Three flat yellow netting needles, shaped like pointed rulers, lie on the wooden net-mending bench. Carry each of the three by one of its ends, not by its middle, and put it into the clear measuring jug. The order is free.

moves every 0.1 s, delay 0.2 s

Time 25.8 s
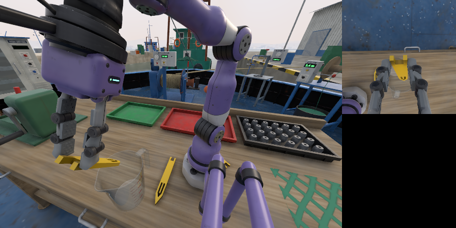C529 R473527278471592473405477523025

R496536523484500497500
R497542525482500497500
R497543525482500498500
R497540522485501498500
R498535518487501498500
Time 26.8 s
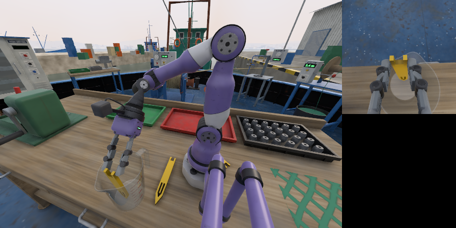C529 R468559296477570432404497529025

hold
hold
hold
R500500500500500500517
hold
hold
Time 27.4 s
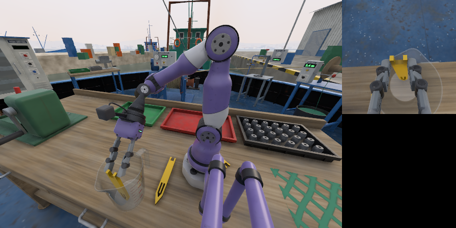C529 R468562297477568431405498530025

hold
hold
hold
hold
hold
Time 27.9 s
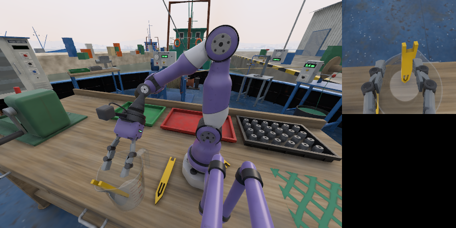C529 R468562297477568431405498530042

R502489505
R504479512
R507477523501500500500
R511481533502500500510
R514496540
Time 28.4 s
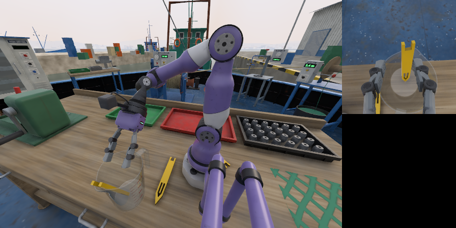C529 R470556301477568431405498530042

R516513543501501500500
R518521544502501500500
R519523543502501500500
R521526538502501499500
R523530532
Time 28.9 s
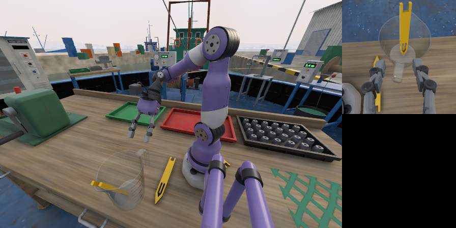C529 R477557321475570433405497532042

R525533523
R527534514501499498500
R527534507
R526533503500498498500
R523528502500498498500
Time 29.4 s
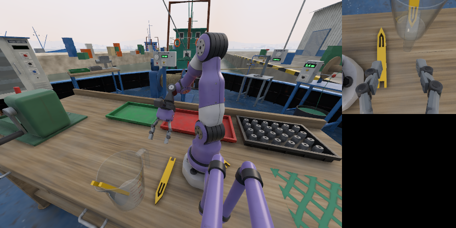C529 R489574336475570434405497532052

R519522501
R514515500501499498500
R510510500
R505505500
R502502500500499499500
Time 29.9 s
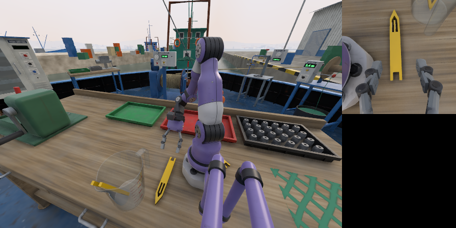C529 R501587337478570432405499531052

hold
R500500500
R500502500
R501511500500498500500
R502521500500497500500
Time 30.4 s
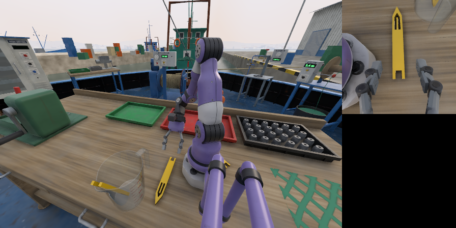C529 R502588338479571432404500530052

R503525500500497500500
R503524500501498500500
R501518500501499500500
R499512501501499500492
R496506502
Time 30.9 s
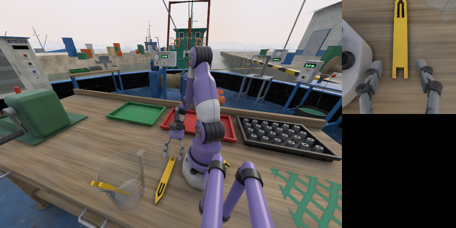C529 R503600337482570431403500526052

R494502501
R496500501
R498500501500501500500
hold
R500500500500500500460
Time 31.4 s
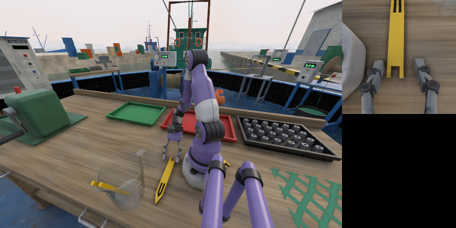C529 R501602338482571432403500525044

R501499500500500500460
R500500500500500500465
hold
R500500500
hold
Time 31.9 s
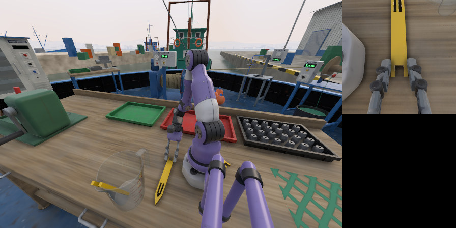C529 R501602338482571432403500525025

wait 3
R500491500
R500481501
R498472505502497502500
R496466510505495503500
R494467515508492505500
R492471519511490507500
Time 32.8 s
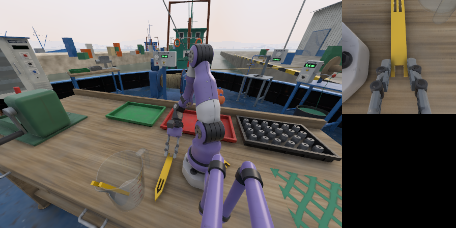C529 R501595339482572433403499524025

R491473521512489508500
R491474521512488508500
R491474521512488508500
R490474521512489508500
R490475521512489508500
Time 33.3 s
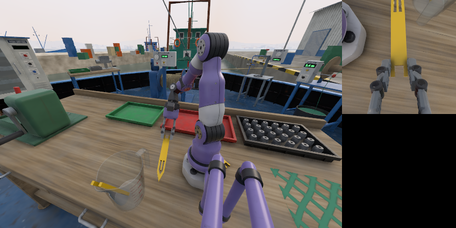C529 R497578349484583446401484504025

R489475520513489508500
R486475519513490508500
R484474517513490509500
R482473514512490509500
R480472512512490510500
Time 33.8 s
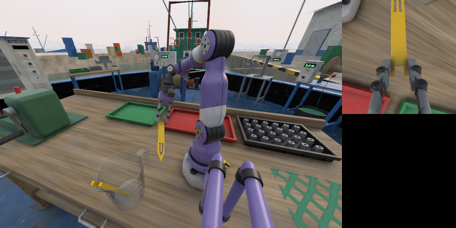C529 R490564360481591463406472479025

R476471508512490511500
R473470503512490512500
R470468496510490512500
R469466488509489513500
R471466478507488513500
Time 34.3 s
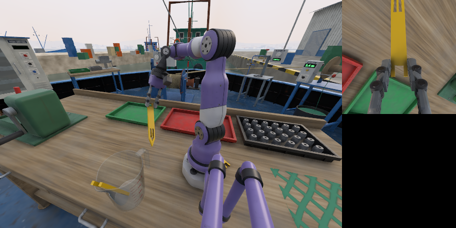C529 R480550366470593479417464457025

R473467469505488512500
R477472461504487510500
R481477456503485509500
R485485453501483507500
R489493454501482505500
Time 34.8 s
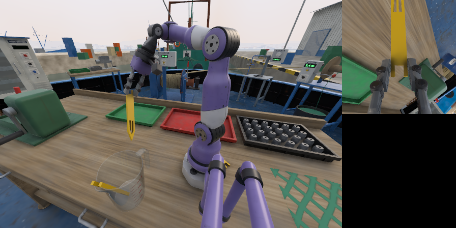C529 R464531352454587484439455434025

R493498462500484503500
R496501473500489502500
R498502486500494501500
hold
hold
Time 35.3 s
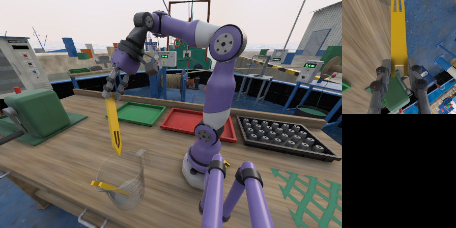C529 R459528331453584473463453420025

hold
R502507497503500501500
R504515493506500503500
R506523488510500504500
R507529484513500505500
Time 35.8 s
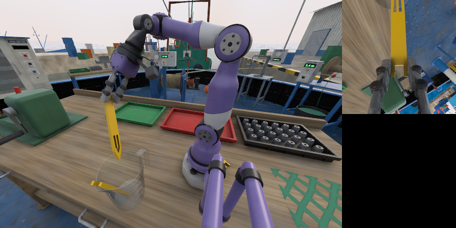C529 R459530329452584474466455418025

R509532483514500505500
R509533483514500505500
R509534483514500505500
R508534484513500505500
R507533486512501505500
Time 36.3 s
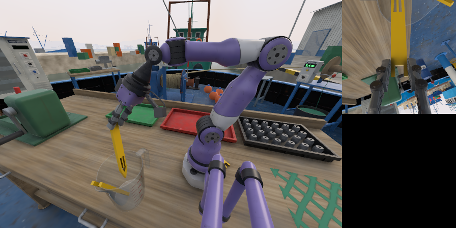C529 R463545321444583491469470410025

R505527489510501504500
R504519493508500503500
R503513495505500502500
R501508497503500501500
R500504498
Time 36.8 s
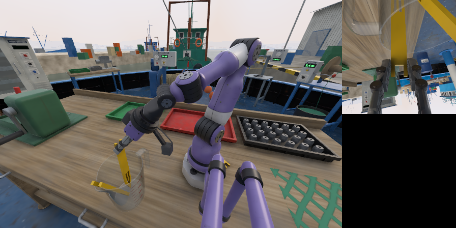C529 R466561314437577509471488405025

hold
R501500500
hold
R500500500500500500517
hold
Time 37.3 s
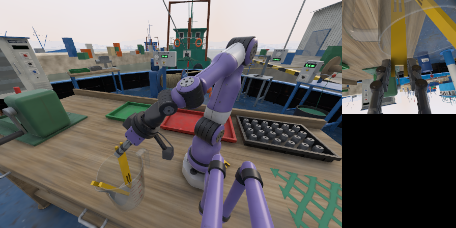C529 R467563314436576511471489405025

hold
hold
hold
hold
hold
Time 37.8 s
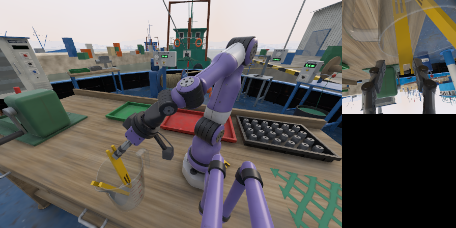C529 R466563314436576511471489405042

hold
R502488500
R504476501500500499500
R509473508498502495500
R514479516496504490510
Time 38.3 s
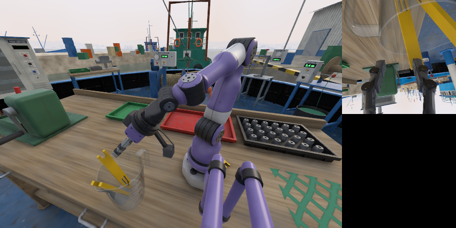C529 R467561314436576511471489405042

R517493524495506487500
R519506528496507484500
R522513529496507483500
R524514527496508483500
R525515526495508483500
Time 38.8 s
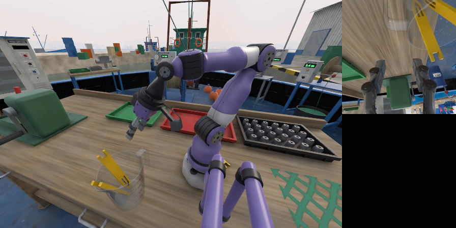C529 R476555325456589510460491409043

R525515526495508483500
R526515527495508483500
R527516527494508484500
R528516526493508485500
R529516525492508485500
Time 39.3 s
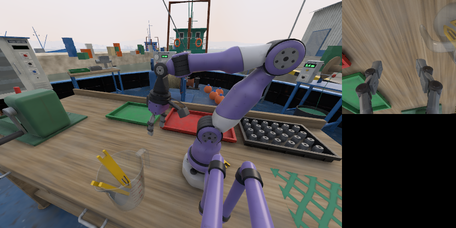C529 R488562338484599505447496415052

R531516524491509485500
R533517522490509486500
R535518519489509487500
R536519517489509488500
R538519515489509488500
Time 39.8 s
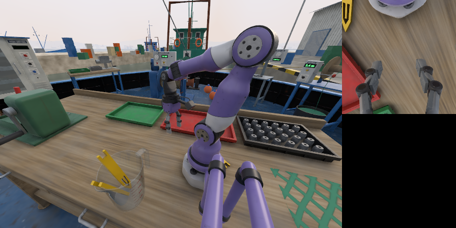C529 R505571352511599488434498425052

R540519514489509488500
R542520513489509488500
R542520511489509489500
R536517509491507490500
R529513507493505491500
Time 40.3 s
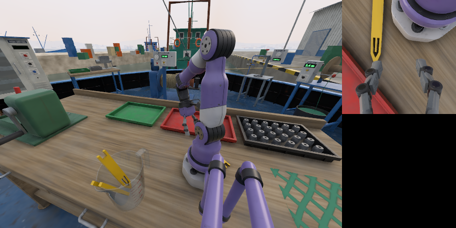C529 R528583360527587459420497440052

R520509505495504494500
R513506504497502496500
R507503503
R502501501501500498500
hold
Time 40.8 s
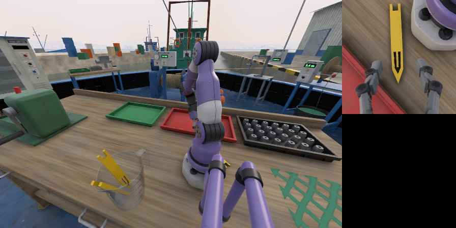C529 R540588363531579447415498448052

hold
R501511501
R501522501
R501526500
R501524500
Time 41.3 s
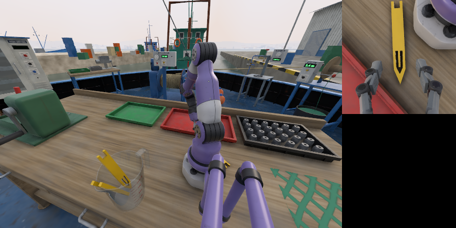C529 R541592363532579447414500448052

R500518500
R499512500
R500506500
R500502500
hold
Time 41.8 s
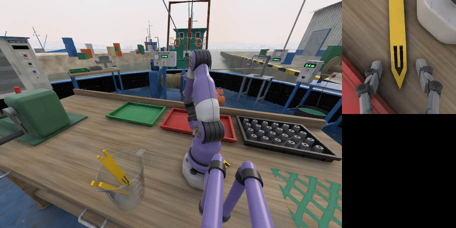C529 R541602363532579447415500448052

R500500500500500500492
hold
hold
hold
hold
hold
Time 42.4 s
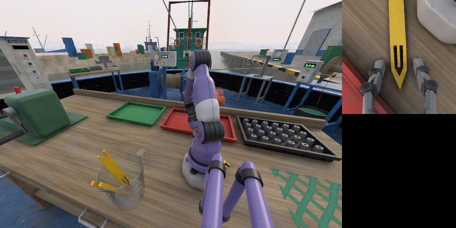C529 R541602363532579447414500448044

R500500500500500500460
R500500500500500500460
R500500500500500500466
hold
hold
